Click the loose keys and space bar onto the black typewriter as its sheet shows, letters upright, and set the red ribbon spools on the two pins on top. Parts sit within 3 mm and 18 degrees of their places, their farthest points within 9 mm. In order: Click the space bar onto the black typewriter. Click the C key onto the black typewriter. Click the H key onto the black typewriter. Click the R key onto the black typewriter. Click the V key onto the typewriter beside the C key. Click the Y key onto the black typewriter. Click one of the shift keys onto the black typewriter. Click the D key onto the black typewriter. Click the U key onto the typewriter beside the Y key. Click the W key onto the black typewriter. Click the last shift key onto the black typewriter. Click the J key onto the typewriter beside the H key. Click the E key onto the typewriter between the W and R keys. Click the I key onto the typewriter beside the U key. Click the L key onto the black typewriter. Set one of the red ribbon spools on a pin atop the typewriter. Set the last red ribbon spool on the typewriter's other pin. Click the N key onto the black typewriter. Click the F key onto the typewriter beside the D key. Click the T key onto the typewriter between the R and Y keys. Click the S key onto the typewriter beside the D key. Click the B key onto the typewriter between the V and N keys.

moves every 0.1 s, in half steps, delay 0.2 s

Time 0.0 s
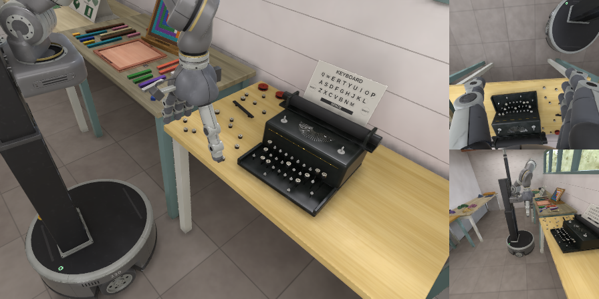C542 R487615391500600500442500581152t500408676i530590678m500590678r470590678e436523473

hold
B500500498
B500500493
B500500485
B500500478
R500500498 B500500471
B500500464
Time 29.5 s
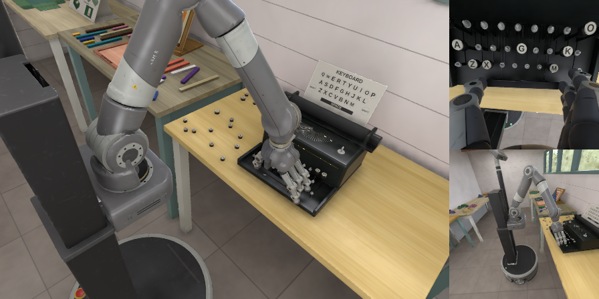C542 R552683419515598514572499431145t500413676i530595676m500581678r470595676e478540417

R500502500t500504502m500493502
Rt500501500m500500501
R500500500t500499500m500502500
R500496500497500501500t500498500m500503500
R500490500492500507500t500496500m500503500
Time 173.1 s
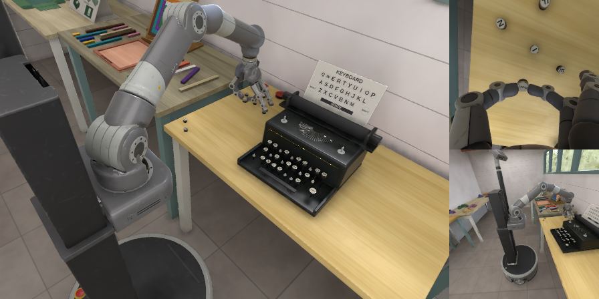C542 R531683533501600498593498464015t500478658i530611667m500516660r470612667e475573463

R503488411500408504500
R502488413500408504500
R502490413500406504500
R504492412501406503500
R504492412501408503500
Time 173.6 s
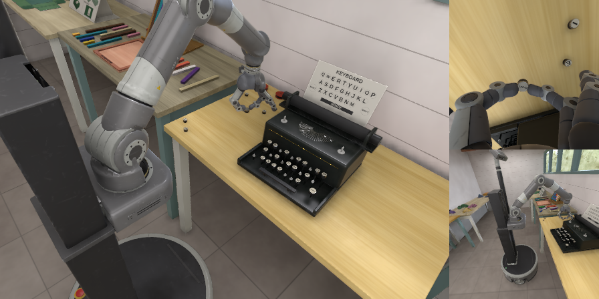C542 R532679508499600499586501551015t500478658i530611667m500516660r470612667e481556444

R502492413501408503500
R502492416502408504500
R502492416502410504500
R503492414502412501500
R502494416503412502500
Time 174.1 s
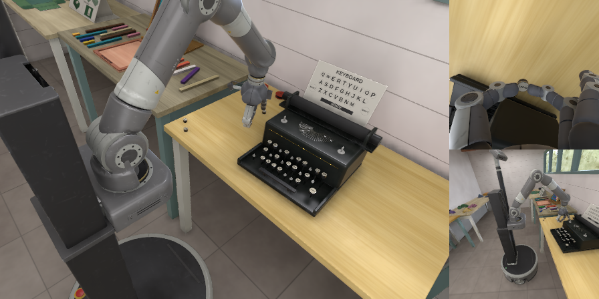C542 R533677484497600501515500599015t500478658i530611667m500516660r470612667e484546425

R502494416503414502500
R505496415502416501500
R503496419502418501500
R501500427503426502500
R503504435504436500500
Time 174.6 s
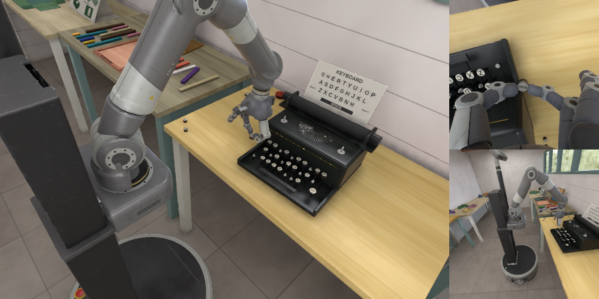C542 R533676461496600501437496578015t500478658i530611667m500516660r470612667e484541408

R502510448503450499500
R499514465500464500500
R499514481500480500500
R501510491
R501504498
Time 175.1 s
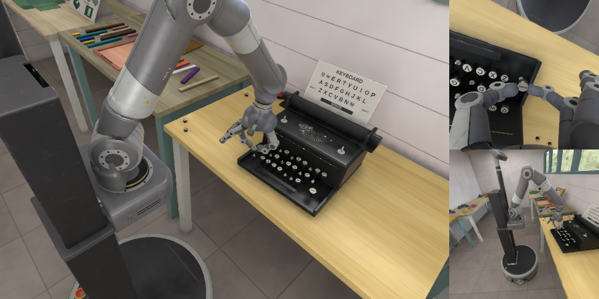C542 R534679448495600502411495544015t500478658i530611667m500516660r470612667e485540400

hold
hold
R500500500
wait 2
R502504501500502500500
R502508504500504500500
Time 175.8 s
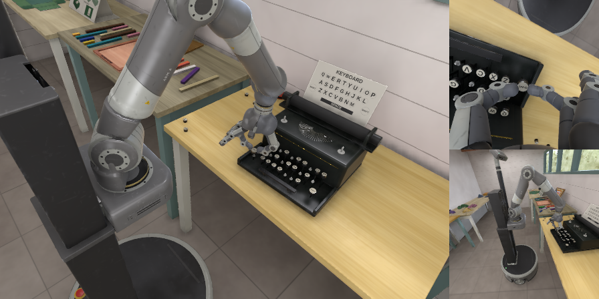C542 R534679448495600502411495544015t500478658i530611667m500516660r470612667e485540400

R502510504500506500500
R501510503
R502510501500502500500
R502510501
R500506500
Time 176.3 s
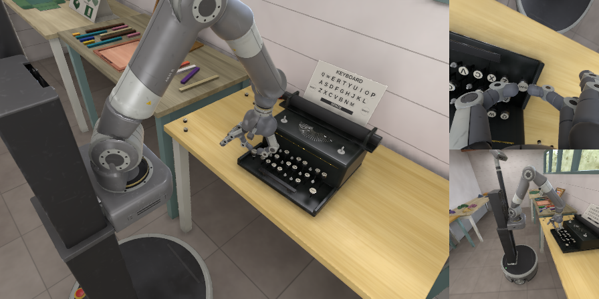C542 R534682449495600502412495548015t500478658i530611667m500516660r470612667e487541401

hold
hold
hold
R500502500t500501500m500498499
Rt500499500m500499500
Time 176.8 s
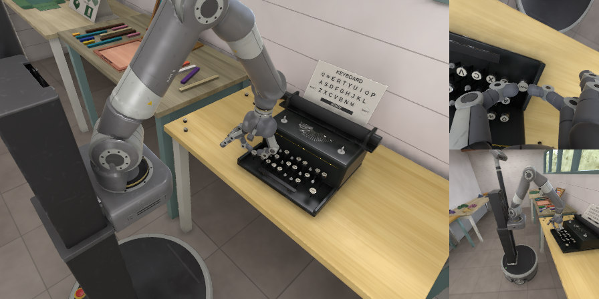C542 R534683449495600502412495548015t500478658i530611667m500516660r470612667e488542401

R500496500t500498500m500502500
R500492500t500497500m500503500
Rt500499500i500504497m500505500r500504497
Ri500508494r500508494
Rt500501500i500510492r500510493
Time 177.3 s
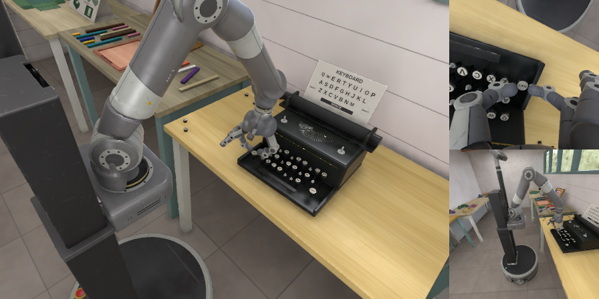C542 R534682449495600502412495548020t500476658i530612667m500519660r470612667e487541401

Ri500509493r500509493
R500498500503500499500t500506500i500507494m500495500r500506495
R500498500512502495500
R500498500522502490500m500495500
R500498500527502486500t500504500m500495500
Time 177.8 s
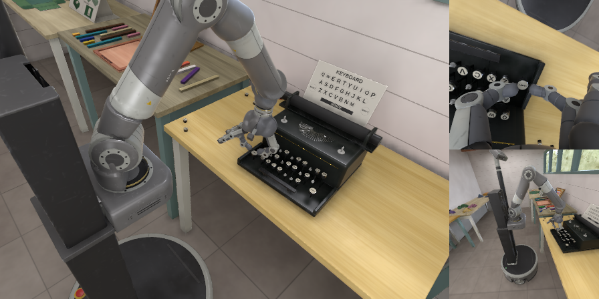C542 R534682449496600504412495548017t500478658i530623658m500519660r470622659e487541401

R500500500527504486500t500503500m500495500
R500500500527504485500t500504500m500495500
R500500500526504487500t500504500m500495500
R501504498517502491500t500505499m500495500
R500512500t500505499
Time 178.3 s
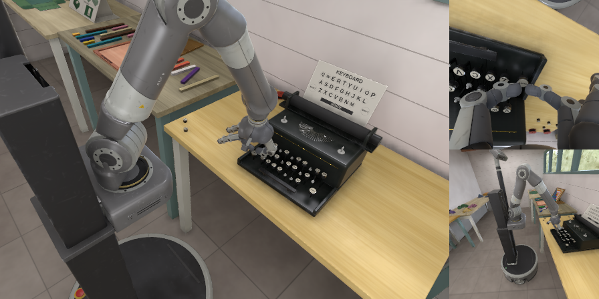C542 R535681450511595530413494550003t500485659i530625657m500510660r470623659e483538388

R501514503t500505500
R497516501
R497514501t500499500i500500501m500499499
Ri500496503m500497499r500500499
R496504502i500495505r500499501
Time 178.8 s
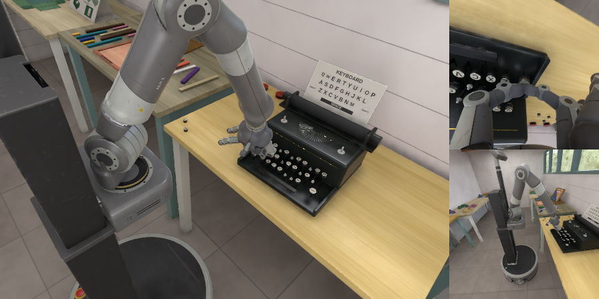C542 R535682450513594532413495549000t500489657i530625657m500509660r470623659e484539386

R496496500i500494505r500499501
R497494501i500495504
Ri500497502r500499500
Ri500497502
hold
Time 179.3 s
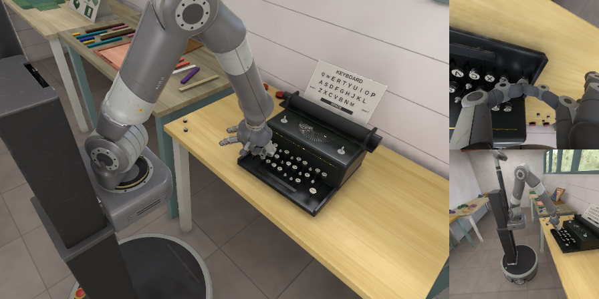C542 R535682450512594532413494549000t500487657i530618663m500507660r470620661e483538386

Rr500498502
R493492505501504503500t500496500i500502499m500504500r500500501
R479484513500512504500t500488502i500506495m500513500r500503498
R455484530497524510500t500484502i500508493m500519500r500506495
R435488545496534514500t500486501m500516500
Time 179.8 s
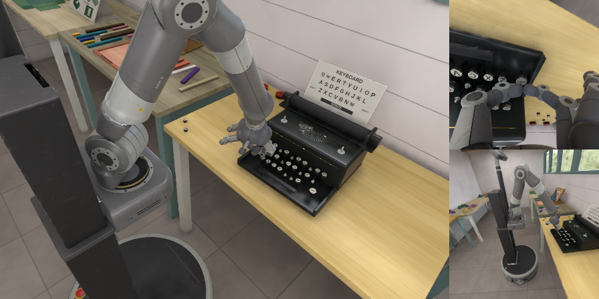C542 R533680451512594532416492553005t500483658i530618662m500511660r470620662e480537387

R430494550496538514500e459484548
R430496545495538513500t500496499i500502499e468490539
R434498543495538513500e471494539
R436500544496538514500e470496540
R436502544496538514500e473498540
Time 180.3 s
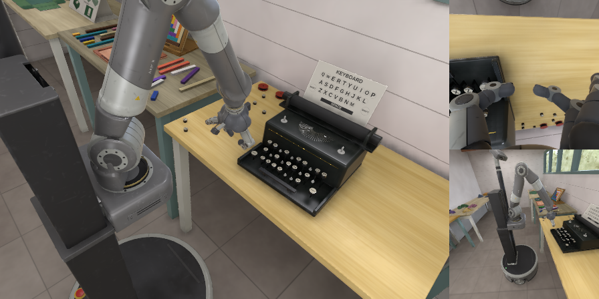C542 R514678463510597524441486579034t500470658i530626656m500527660r470624657e470533400

R437502542495538513500e477498535
R436502544494538510500
R432502546494540510500
R428504549494544510500
R424508551493546512500
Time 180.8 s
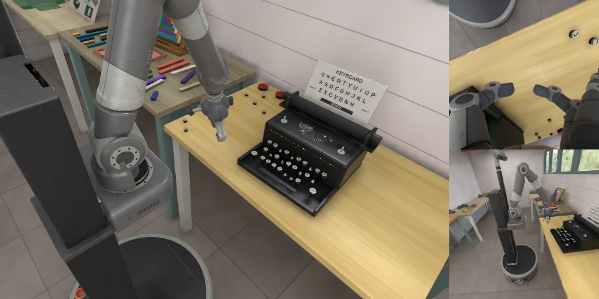C542 R496679475506598516475486596034t500470658i530625657m500527660r470624657e462533410

R420512555493546512500
R421516553492546509500
R425522549493542508500
R439526541495534504500
R458528529498524503500
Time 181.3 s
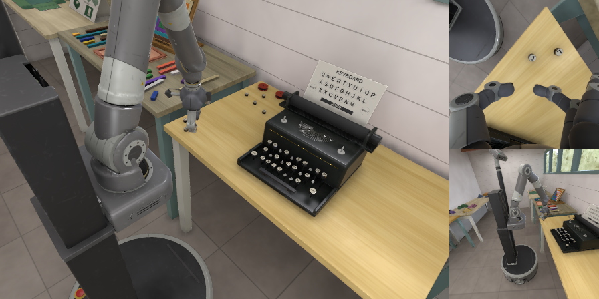C542 R475683489503600507519493598034t500470658i530625657m500527660r470624657e458536425

R474522517498514503500
R490516506499506502500
R496510502
R500504500502500501500
hold
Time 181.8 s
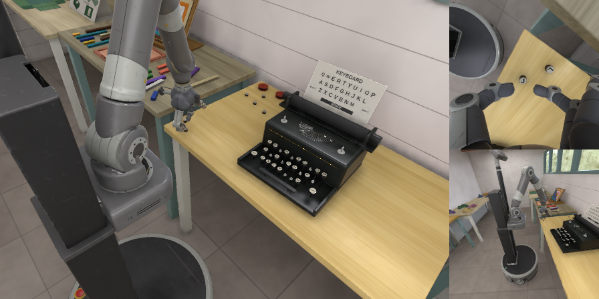C542 R468688494502600504532495595034t500470658i530625657m500527660r470624657e457540432

hold
hold
hold
R500508500t500508500m500495500
R498516499
R500520500
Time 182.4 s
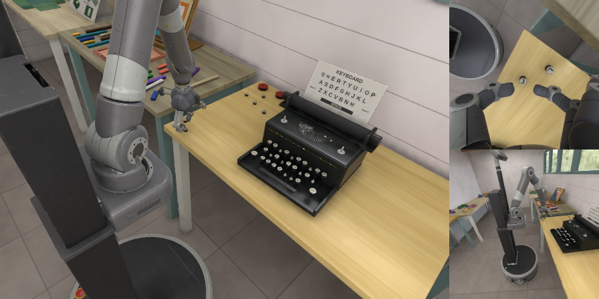C542 R468688494501600505532495595034t500470658i530625657m500527660r470624657e458540433

R500520500m500495500
R500516500m500495500
R500512500t500502500
Rt500503500m500495500
Rt500504500m500495501
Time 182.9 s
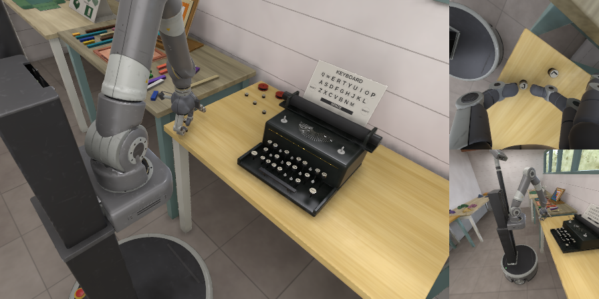C542 R468694494501600505532495595018t500478658i530625657m500519660r470624657e459542437

Rt500504499m500495500
Rt500504500m500495500
Rt500504500m500495500
Rt500500499i500499501m500497499r500499501
Rt500500498i500496503m500497497r500496503
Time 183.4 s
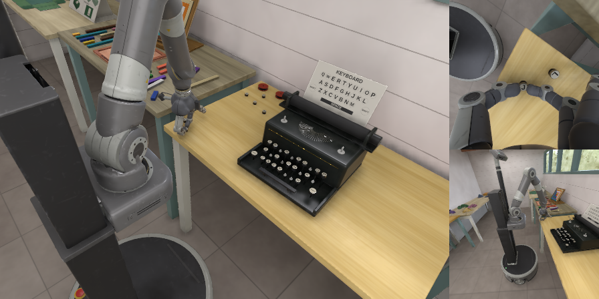C542 R468694494501600505532495595010t500481658i530625657m500514661r470624657e459542437

Ri500494505m500497497r500495504
R500498500i500495504m500498498r500495504
R502486497500502500500i500493506m500498499r500493505
R509472489500506500500t500502499i500493505r500493505
R522456469500514500500i500495503r500493505
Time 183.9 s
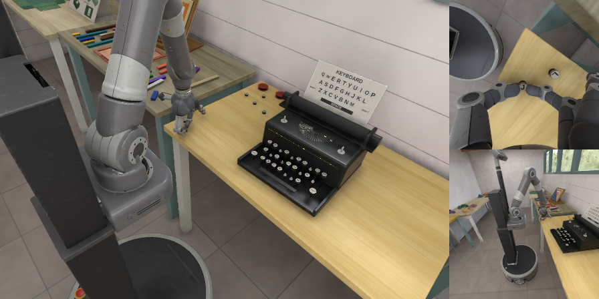C542 R468694494501600505532495595010t500480658i530619662m500513660r470619662e459542436

R537442448500526500500i500499500
R553436429499536502500i500498501
R561440418497544501500
R571446414497548501500
R574452411497550501500
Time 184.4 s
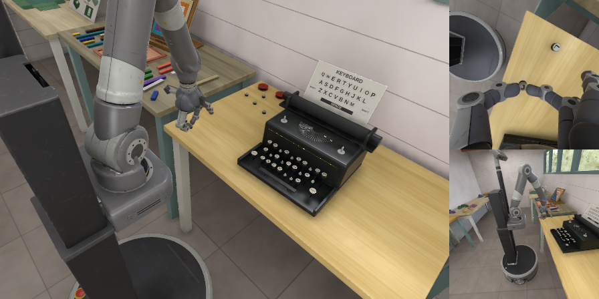C542 R476681483502600505550495587010t500480658i530613666m500513660r470611667e456534421

R578458413496552502500
R583466416496554502500
R591474419497556501500
R596480422498558499500
R599488428497560498500
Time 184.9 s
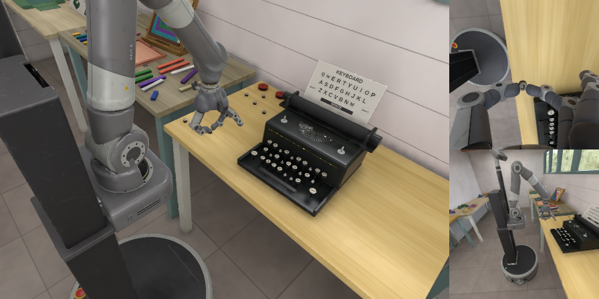C542 R499668457502600503587497549010t500480657i530611667m500513660r470611668e451529402

R604496433496560500500
R608502438496558500500
R611506444497558498500
R612508449498556496500
R616512456499554497500
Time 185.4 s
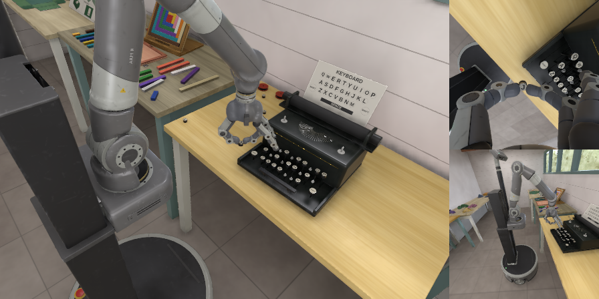C542 R524665440502600500600498500010t500480657i530611667m500513660r470611668e458531404

R616516459499554497500
R614520462498552496500
R602522471499544495500
R586522478500536496500
R562524485499526497500
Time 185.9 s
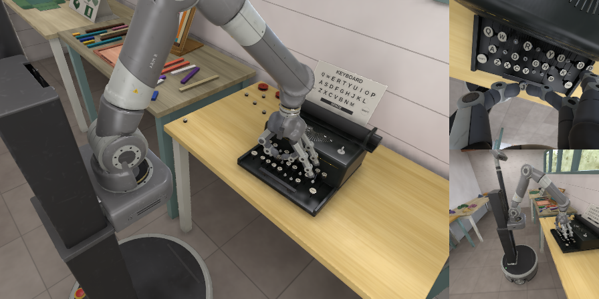C542 R559670426502600497584496445010t500480657i530611667m500513660r470611668e482541414

R541524489499516497500
R523518497500508496500
R510510499
R502506501
R499502502500500500500
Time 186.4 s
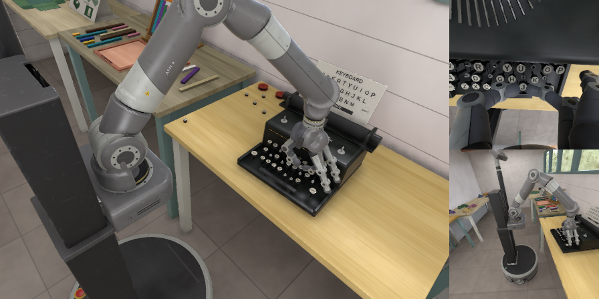C542 R572675423504600496572495431010t500480657i530611667m500513660r470611668e491547417

hold
hold
hold
R502506501500502500500
R502510501500504500500
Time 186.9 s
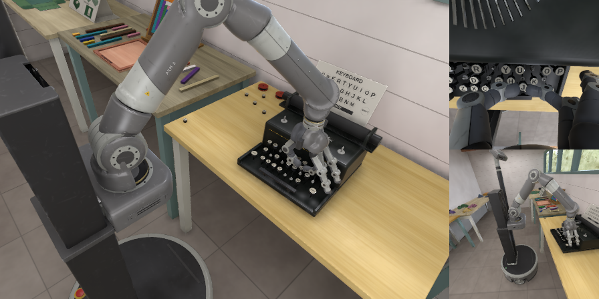C542 R572676423504600496572495431010t500480657i530611667m500513660r470611668e491547417

R502510504500504500500
R501508503500504500500
R500508500
R500508500
R500506500
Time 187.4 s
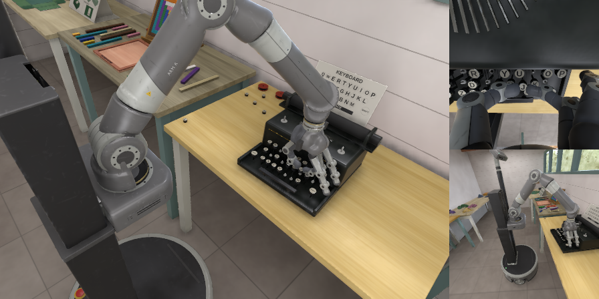C542 R572678424503600496570495429010t500480657i530611667m500513660r470611668e492548418

hold
hold
hold
Rt500501500m500499500
R500502500t500501500m500499500
R500498500t500498500m500502500
